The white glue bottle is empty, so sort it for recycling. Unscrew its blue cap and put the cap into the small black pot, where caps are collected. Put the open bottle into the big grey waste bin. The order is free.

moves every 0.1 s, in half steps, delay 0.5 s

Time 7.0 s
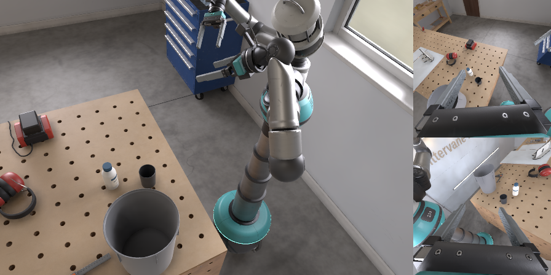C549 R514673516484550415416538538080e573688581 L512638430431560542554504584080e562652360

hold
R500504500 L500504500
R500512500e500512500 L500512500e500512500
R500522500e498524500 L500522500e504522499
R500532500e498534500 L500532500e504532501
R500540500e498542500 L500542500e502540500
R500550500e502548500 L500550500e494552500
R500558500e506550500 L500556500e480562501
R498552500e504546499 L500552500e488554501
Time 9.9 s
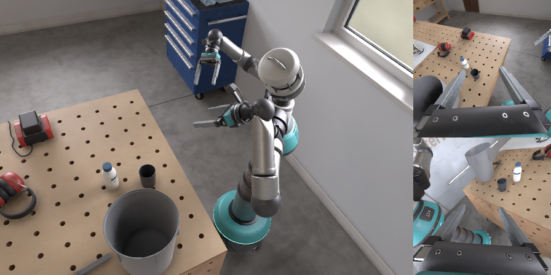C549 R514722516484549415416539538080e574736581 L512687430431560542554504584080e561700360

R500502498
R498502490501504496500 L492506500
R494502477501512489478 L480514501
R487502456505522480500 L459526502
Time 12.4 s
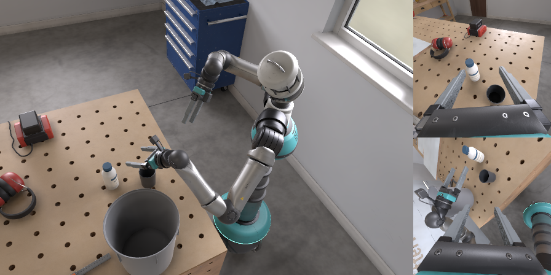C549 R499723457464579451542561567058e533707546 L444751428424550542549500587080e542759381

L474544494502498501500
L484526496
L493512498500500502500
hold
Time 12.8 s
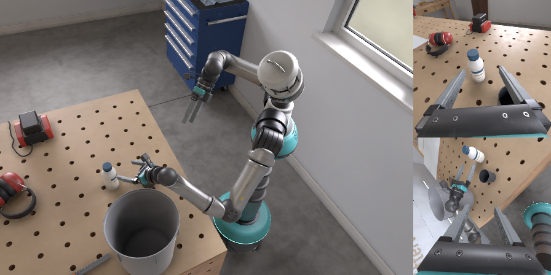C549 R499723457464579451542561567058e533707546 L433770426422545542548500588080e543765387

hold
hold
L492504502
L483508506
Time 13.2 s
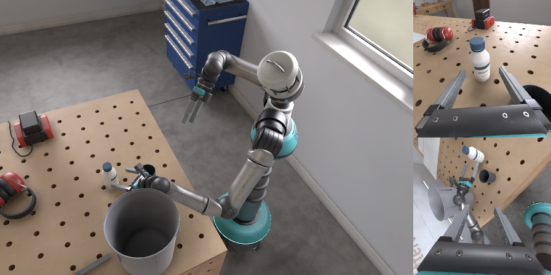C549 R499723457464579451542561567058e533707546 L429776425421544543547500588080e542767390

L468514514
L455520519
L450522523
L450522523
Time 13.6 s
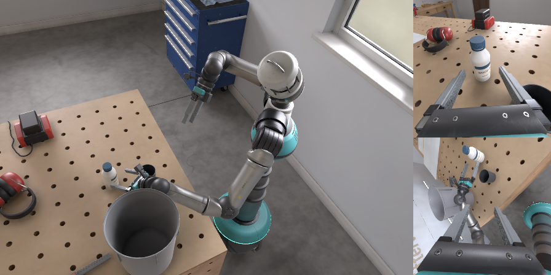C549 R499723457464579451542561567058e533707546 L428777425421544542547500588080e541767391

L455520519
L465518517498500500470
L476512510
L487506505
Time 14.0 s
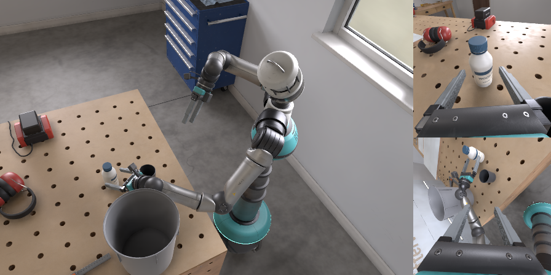C549 R499723457464579451542561567058e533707546 L418781430421544543547499588080e534766397

L494502501
hold
hold
hold
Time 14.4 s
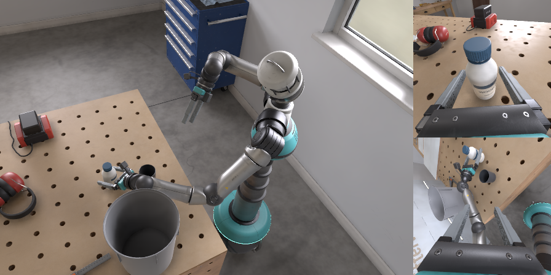C549 R499723457464579451542561567058e533707546 L411785433421544543547500588066e527764403

R494502491499508496500 L500494500
R485506481500518490500 L504482499500500500490
R476512461500534482500 L512464499498502500500
R469520444498546476500 L526452498494508501500
R471530433497554472500 L547442499490514502500
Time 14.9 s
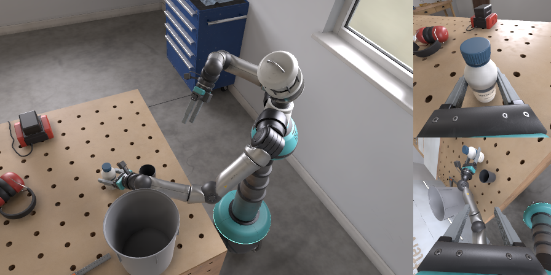C549 R499723457464579451542561567058e533707546 L411785433421544542547500588055e526764404

R478536429497556472500 L564436499488518501500
R487532439499544480500 L576432498486522501500e535486444
R495524456499530488500 L584434498483526504500e539482443
R499514478499516494500 L591440500483528506500e543478440
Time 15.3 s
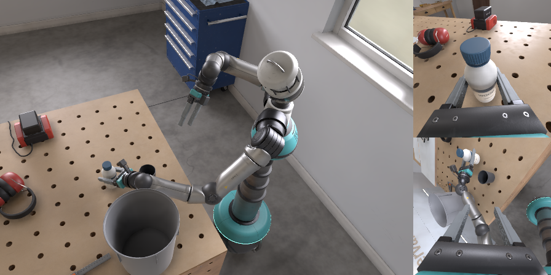C549 R495725451464583457560556557058e530704535 L413779433421544543548502588054e528763400

R499504494500506498500 L593448499483528506500e546476443
R500500500 L595468501484530508500e554482451
R500500500 L599486502484530510500e564494459
R500502500500500500500 L606502504486530512500e575508471
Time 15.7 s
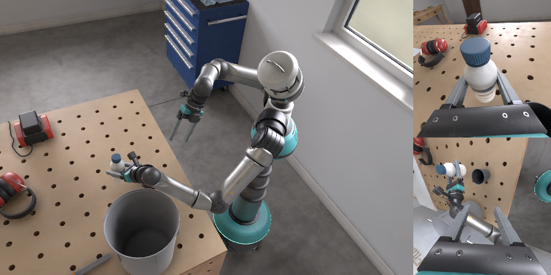C549 R490733437466589469585543530058e528702517 L428765432426547549560512579054e535760388

R500500500 L606514504486530512500e581518484
L598516504488528511500e575522496
L583514504490524511500
L558510502492518508500
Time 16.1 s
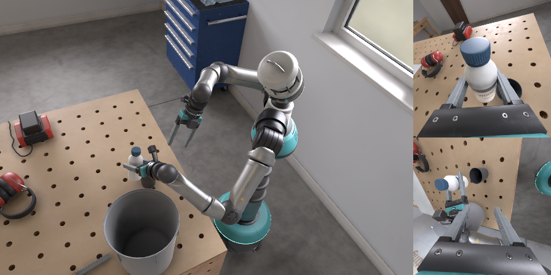C549 R490734435467589470587541526058e528702516 L451756432435550557575528560054e547757377

L535506499495512505500
L516504500
hold
hold
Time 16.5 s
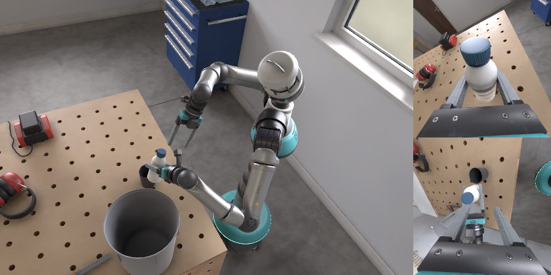C549 R490734435467589470587541526058e528702516 L471759433442550564581539543054e564761375

hold
R499506496
R498514492
R495526487
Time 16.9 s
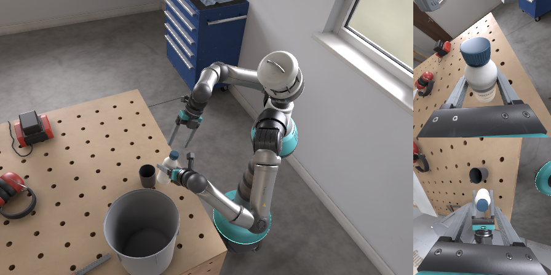C549 R490734435467589470587541526058e528702516 L477761433445550566583543536054e568762375

R492534484
R492536485
R493532487500500500460
R494522491500500500460
R495512495500500500460
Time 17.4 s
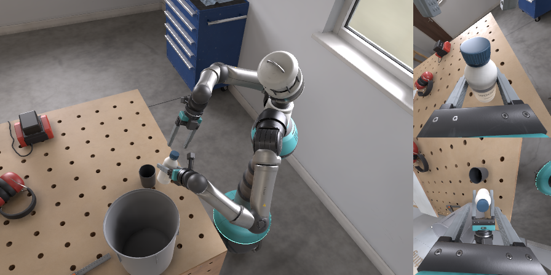C549 R490736434467589470587541526058e527704514 L477761433445550566583543536054e568762375

R498504499500500500460
R500500500500500500463
hold
hold
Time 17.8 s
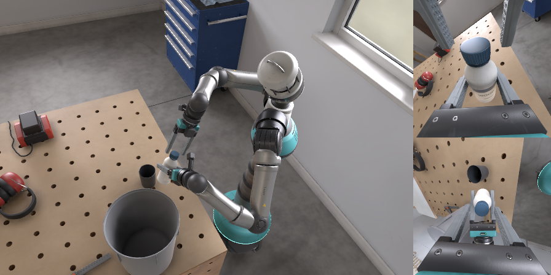C549 R488743431467589470587541526047e527707512 L477761433445550566583543536054e568762375

R500500500505486505500
R500500500511470510500
R502500500519448518500
R502500500527428524500 L502500501497506497500
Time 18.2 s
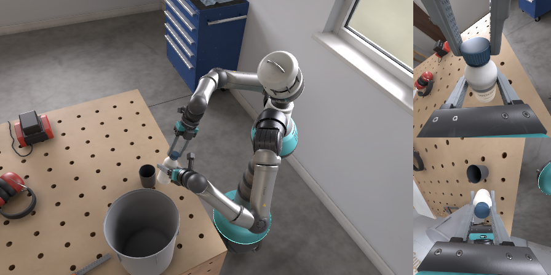C549 R488744431467589470587541526035e527707512 L477761433445550566583543536054e568762375

R502500500532414529500
R500500500534408531500
R500500502534408531500
R500500502535410532500
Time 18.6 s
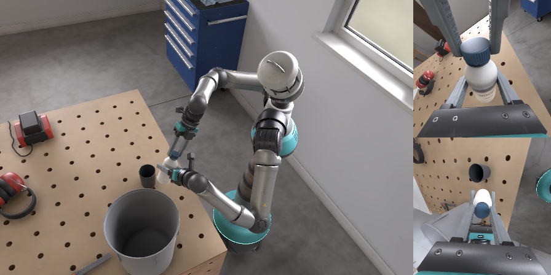C549 R488744431467589470577544545035e527707512 L477760432443549566582544538054e568763375

R500502502535410532500
R500502502535408532500
R499502502535408532500
R499500504535410532500
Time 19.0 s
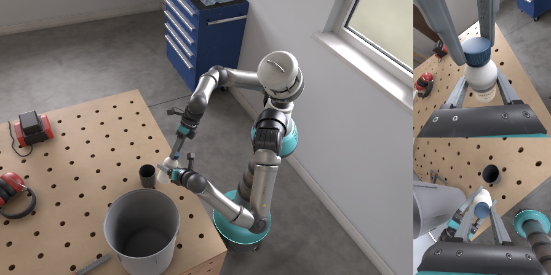C549 R488744431467589469520539590035e527704513 L478761433446551567583544534054e567762375

R499500504535410532500
R497502505535410534500
R497502505535410534500
R495500505535410534500
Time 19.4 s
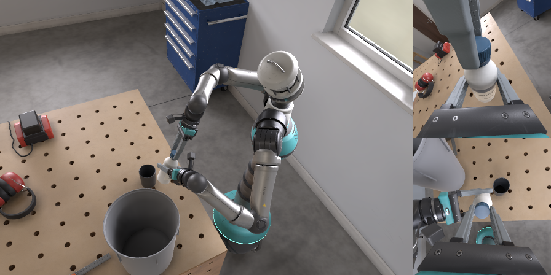C549 R488744430468589469449512585035e528702513 L478761433445551566583544534054e567762375

R495500505535410534500
R495500505533410535500
R495500503533410535500
R493500504533410535500
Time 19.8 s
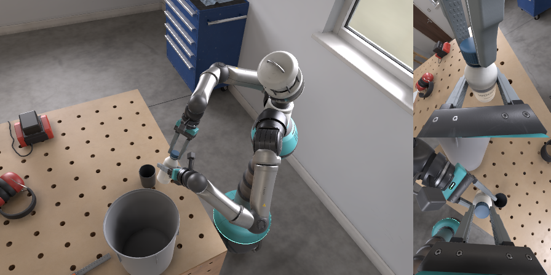C549 R488744430469590469406475523035e528701513 L477761433445551566583545534054e567762375

R493498504533410535500
R493498504532410535500
R493498504532410535500
R494498501532410535500
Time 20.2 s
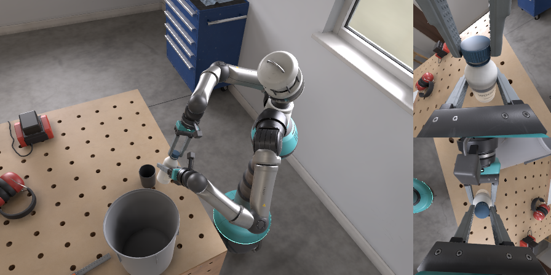C549 R489744431469590469418458460035e528699513 L477761433445551566583545534054e567762375

R494498501532410535500
R494498501532408535500
R494498501533408533500 L502500501
R494496500531412532500
